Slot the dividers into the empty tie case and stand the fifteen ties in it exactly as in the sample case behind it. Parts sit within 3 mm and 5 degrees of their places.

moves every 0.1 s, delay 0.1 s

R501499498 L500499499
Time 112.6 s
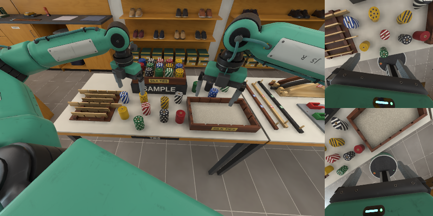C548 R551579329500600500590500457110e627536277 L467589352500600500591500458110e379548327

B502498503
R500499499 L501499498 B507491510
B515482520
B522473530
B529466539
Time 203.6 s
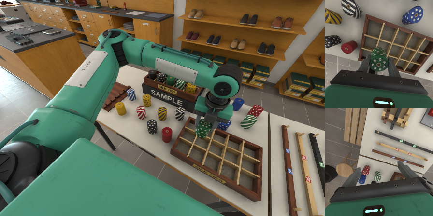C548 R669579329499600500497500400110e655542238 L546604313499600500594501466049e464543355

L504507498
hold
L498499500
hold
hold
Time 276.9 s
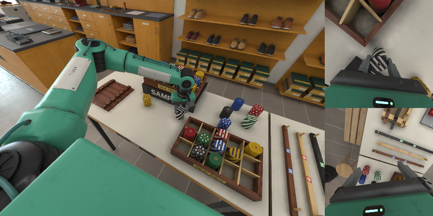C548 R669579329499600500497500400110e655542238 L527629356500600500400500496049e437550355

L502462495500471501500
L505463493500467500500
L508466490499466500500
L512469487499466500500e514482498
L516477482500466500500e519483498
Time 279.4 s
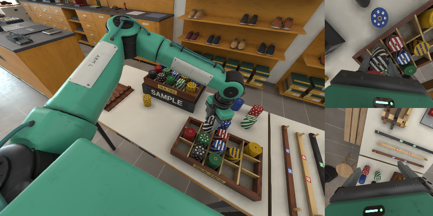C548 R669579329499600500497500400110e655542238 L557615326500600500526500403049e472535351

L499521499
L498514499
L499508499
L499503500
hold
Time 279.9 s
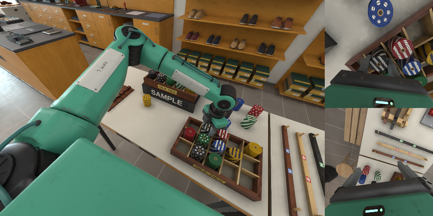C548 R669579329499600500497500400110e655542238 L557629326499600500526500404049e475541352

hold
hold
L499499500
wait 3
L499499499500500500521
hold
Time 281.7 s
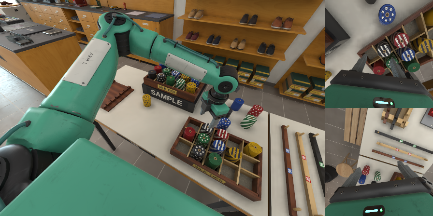C548 R669579329499600500497500400110e654542239 L550611331499600500529500404070e466532352

L450493534500493500500e446500504
L450497534500493500500e447503501
L451498534500494500500e449505498
L451499535500494500500e450507496
L451500534500493500500e452508494
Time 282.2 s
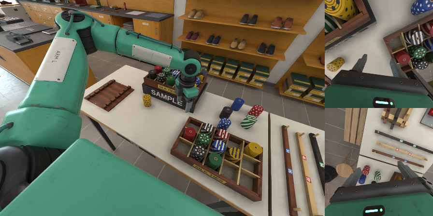C548 R669579329499600500497500400110e655542238 L524608349500600500541500409070e437531352

L450499535500493500500e454507491
L450499534501494501500e456507489
L451499535501494501500e459508488
L451502535500493500500e464511488
L451506534500493500500e468512488
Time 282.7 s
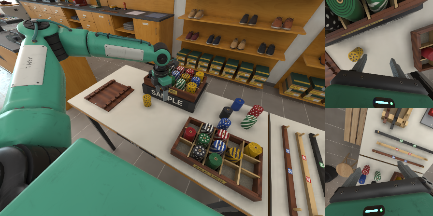C548 R669579329500600500497500400110e655542238 L498609368500600500552500414070e411535346

L454512531501494500500e473513489
L462520527501494500500e482513493
L473525519500495500500
L485523510
L494516503
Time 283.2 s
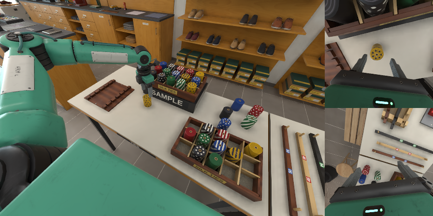C548 R669579329500600500497500400110e655542238 L478618381500600499561499420070e397542340

L499506500
L500501499
hold
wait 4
L501499499
hold
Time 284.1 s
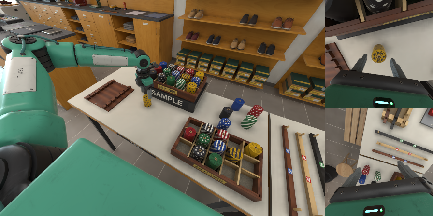C548 R669579329500600500497500400110e655542238 L477622382500600500561500420070e397543340

L500499499
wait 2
L499505499
L499513499501500501500
L499518499
L499519499
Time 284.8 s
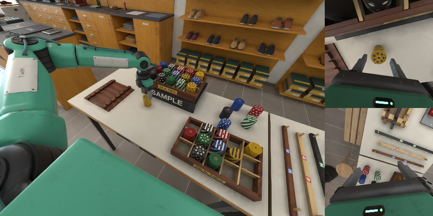C548 R669579329500600500497500400110e655542238 L477624382500600500561501420070e397544341

L499516499
L499511499
L500506499
hold
hold
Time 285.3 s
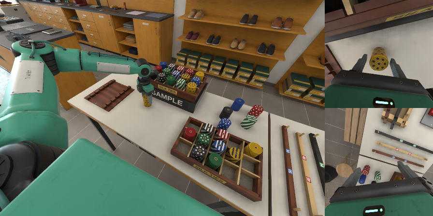C548 R669579329500600500497500400110e655542238 L477632382499600500561501420070e398547342

L499499499500500500470
hold
hold
hold
L500498499
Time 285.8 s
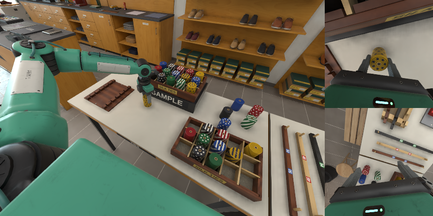C548 R669579329500600500497500400110e655542238 L477632382499600500561501420049e398547342

L500490499e503495501
L500479499e501490499
L504463494500502500500e501485498
L509449488500505500500
L518446479500507500500
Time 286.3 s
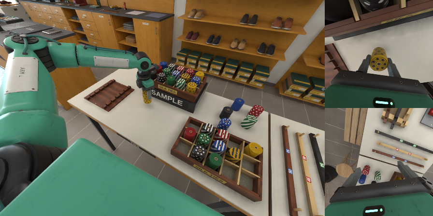C548 R669579329500600500497500400110e655542238 L478621380499600501559501419049e398543341

L526452470500507500500
L535463463499508500500e522480507
L540474458499508500500e529480510
L542484454500507500500e534482511
L543492453500507500500
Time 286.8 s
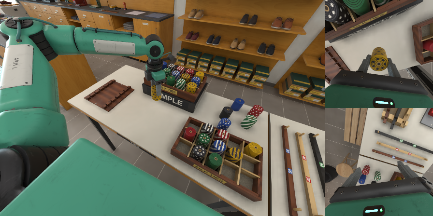C548 R669579329500600500497500400110e655542238 L496601363499600501547501412049e404533342

L544497452499508500500
L544499452499508500500e547491513
L544500452499508499500e550489510
L544499452500508499500e553489507
L543499452500507499500e556493505
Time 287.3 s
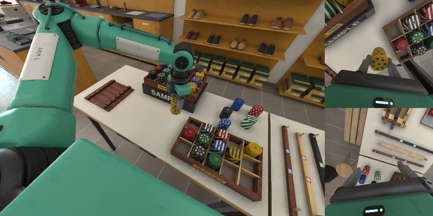C548 R669579329500600500497500400110e655542238 L518599341499600500535501406049e428526349

L543499453500507500500e558493502
L543500453499508500500e561494498
L543500453499508499500e560495494
L543499452500508499500
L543499452500507499500
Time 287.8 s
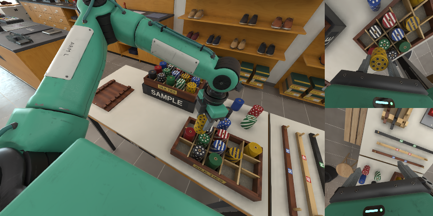C548 R669579329500600500497500400110e655542238 L544599313499600500520500402049e459521349

L543500453499507499500
L543500453499508500500e558503480
L542501454500508500500e557502475
L542503454500507499500e555505472
L540507455500507499500e551510472
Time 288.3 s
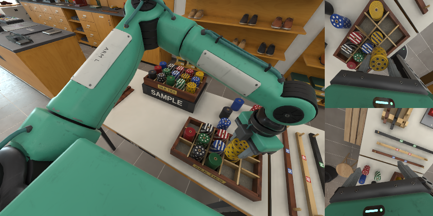C548 R669579329499600500497500400110e654542238 L569600289498600500506500400049e491521339

L537511459500507499500e546513472
L526513472e532513480
L514514485500502499500e518511489
L505509495
L500503499
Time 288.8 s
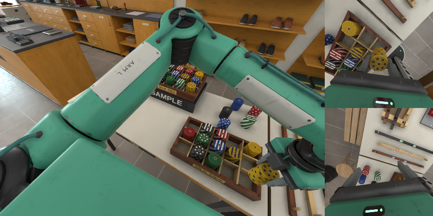C548 R668579329499600500497500400110e654542239 L583607273499600500497500400049e512526327

hold
hold
hold
hold
L498499500
L497499500
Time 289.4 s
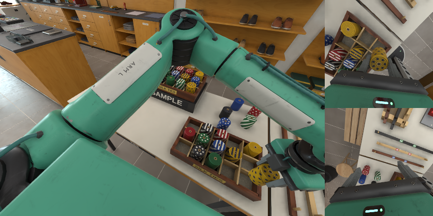C548 R669579329499600500497500400110e654542239 L584607273499600500498500400049e513527327

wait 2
L499499500
hold
L499502500
L499511500500499500500
L499522500
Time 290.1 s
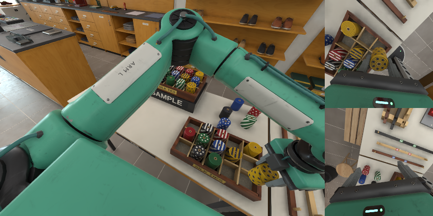C548 R669579329499600500497500400110e654542239 L584607273499600500498500400049e513527327

L499533500500499499500
L498537500499499499500e507519501
L498532500
L499523500
L499516499
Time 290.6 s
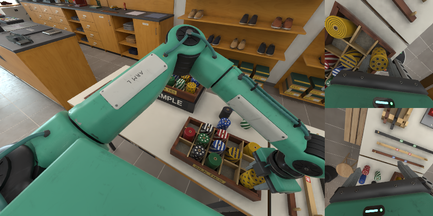C548 R668579329499600500497500400110e654542239 L583624274500600499499499400049e516535327

L498509499
L498503500
hold
hold
R498499500500500500460 L499500499500500500521
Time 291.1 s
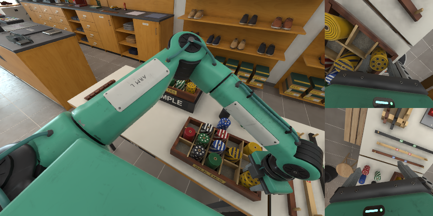C548 R669579329499600500497500400110e654542239 L583629274500600499499499400049e517538328

hold
hold
R499498499
L498498500
R495503503500499499500 L499491500
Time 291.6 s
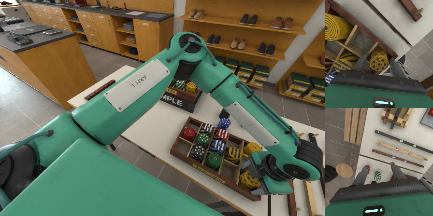C548 R668579329499600500497500400070e654542239 L584629274500600499499499400070e517538327

R489509508500497499500 L499481500
R480518517500490500500 L498468500501499500500
R473525525500484500500 L497457501501497500500e491477500
R467528532500480500500 L493447503500494500500e486471501
R465527534500478500500 L489441505500492500500e480468504
